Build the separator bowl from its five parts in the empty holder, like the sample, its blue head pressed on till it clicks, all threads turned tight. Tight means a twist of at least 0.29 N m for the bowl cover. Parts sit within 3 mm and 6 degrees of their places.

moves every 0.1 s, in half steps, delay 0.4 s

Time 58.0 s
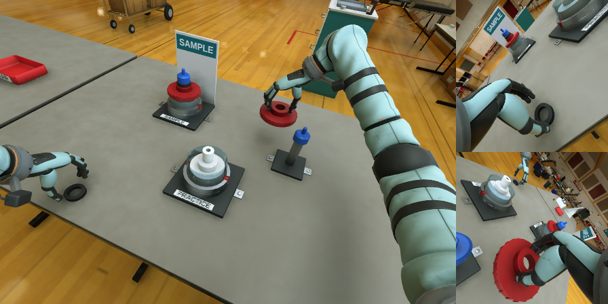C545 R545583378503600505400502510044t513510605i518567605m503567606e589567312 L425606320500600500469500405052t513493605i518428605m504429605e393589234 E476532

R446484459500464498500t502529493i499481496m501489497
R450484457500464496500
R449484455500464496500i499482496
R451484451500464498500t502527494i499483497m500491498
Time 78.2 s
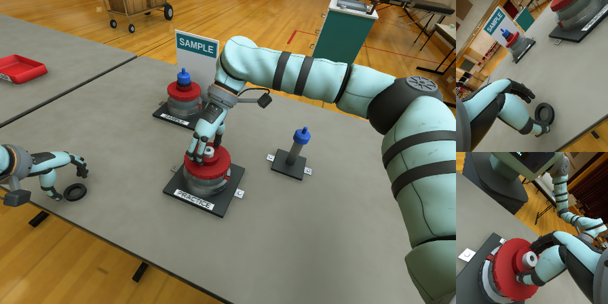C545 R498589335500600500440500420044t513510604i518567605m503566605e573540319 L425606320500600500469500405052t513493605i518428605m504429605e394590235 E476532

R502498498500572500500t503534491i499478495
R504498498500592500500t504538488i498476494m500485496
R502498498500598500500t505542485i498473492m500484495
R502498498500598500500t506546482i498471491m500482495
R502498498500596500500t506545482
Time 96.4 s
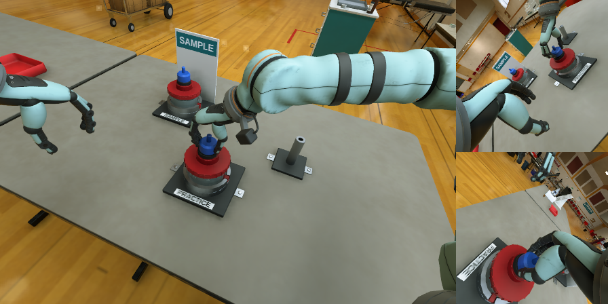C545 R498581333499600502411499545031t513518604i518560605m502563605e591525309 L444564315500600500452500412048t513491605i518431606m504431605e390557247 E476532

Rt500494500i499505500m500506500
Ri500508500m501506500
Rt500497500i501505500m501503500
Rt501500500i501501500m502499500
R500494496t500501500m501497500
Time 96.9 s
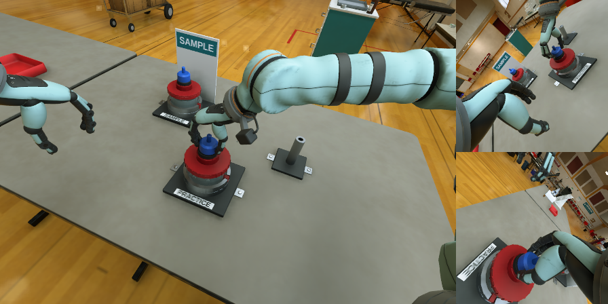C545 R498581333500600502411499545037t513514604i517563606m501565606e591525309 L444564315500600500452500412048t513491605i518431606m504431605e390557248 E476532

R500474496e494488498
R502452496t500501500i500499500e500478492
R514430493
R531424484
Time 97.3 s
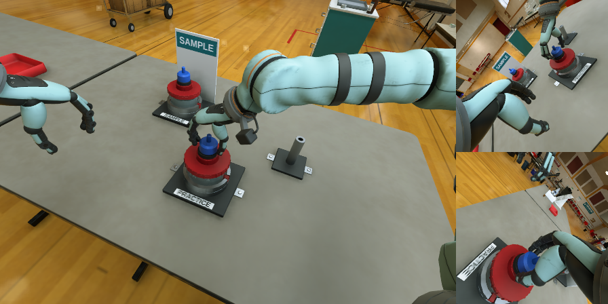C545 R498582333500600502411499545047t512510605i518569606m502570606e591525309 L444564315500600500452500412048t513491605i518431606m504431605e390557248 E476532

R563456472
R588496461498500498500
R600514456
R602516456
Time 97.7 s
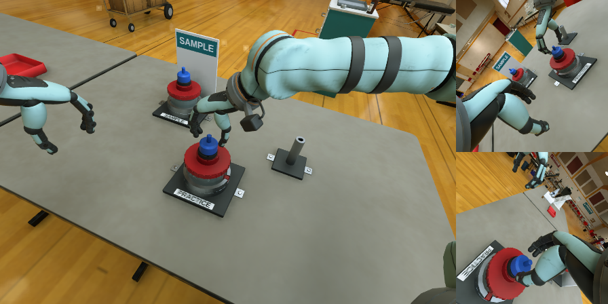C545 R500573333499600502411499545043t513511605i518567606m503567606e593521306 L444564315500600500452500412048t513491605i518431606m504431605e390557247 E476532

R600518456
R594518459496500498500
R568524470
R539530482
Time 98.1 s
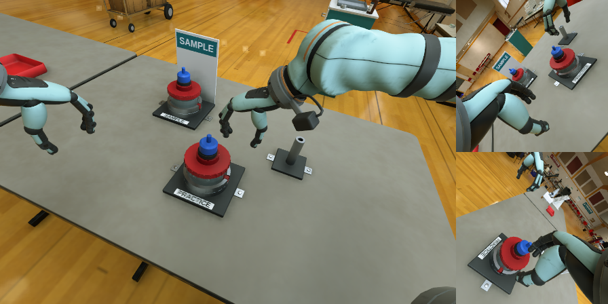C545 R517569327500600502411499545043t513511605i518567606m503567606e608522294 L444564315500600500452500412048t513491605i518431606m504431605e390557248 E476532

R518520491
hold
hold
hold
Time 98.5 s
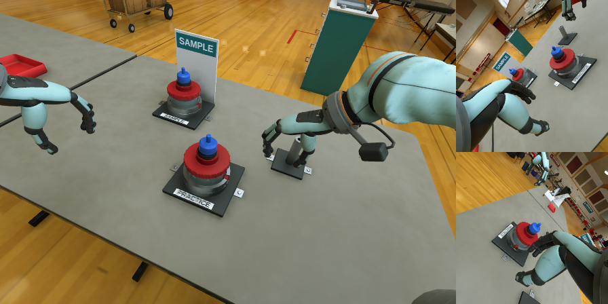C545 R536574320499600501411499545043t513511605i518567606m503567606e622526276 L443564315500600500452500412048t513491605i518431606m504431605e389557248 E476532

hold
hold
hold
hold
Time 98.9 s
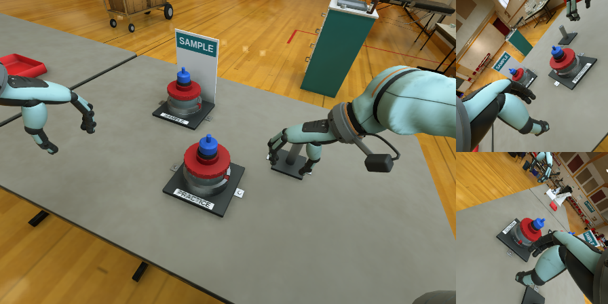C545 R538577319500600500411500545043t513511605i518567606m503567606e623527273 L444564315500600500452500412048t513491605i518431606m504431605e390557248 E476532

hold
hold
hold
hold
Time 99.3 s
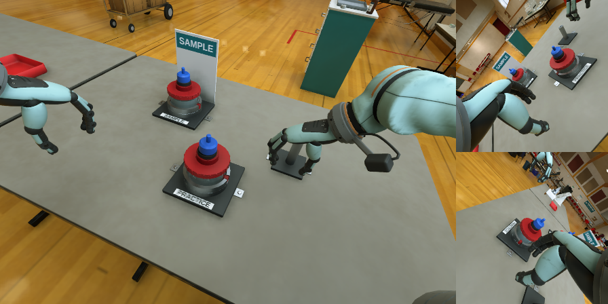C545 R538577319500600500411500545043t513511605i518567606m503567606e623527273 L444564315500600500452500412048t513491605i518431606m504431605e390557248 E476532

hold
hold
hold
hold
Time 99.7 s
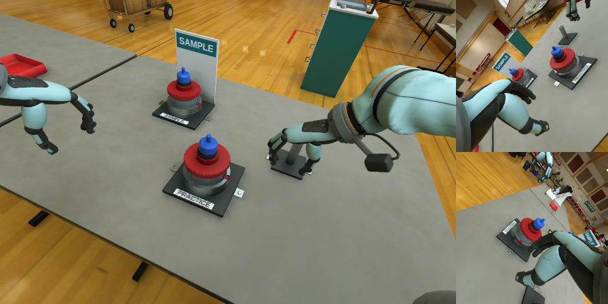C545 R538577319500600500411500545043t513511605i518567606m503567606e623527273 L444564315500600500452500412048t513491605i518431606m504431605e390557248 E476532

done
